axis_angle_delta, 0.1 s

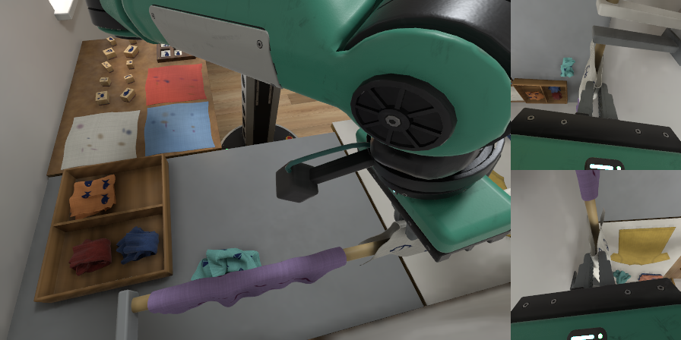R 783 -90 472, 16 42 -89, -98 0 -18, 10. L 788 117 468, 15 -43 -89, 99 1 16, 9. Base. Camera 826 -283 719, -50 15 -85, 24 97 3

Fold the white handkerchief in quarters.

right position: -0.2 0.0 1.9; rotation: -0.68 -0.01 0.73 0.1; gripper: 0.1
left position: -0.2 0.0 1.9; rotation: 0.30 -0.95 -0.10 0.1; gripper: 0.1
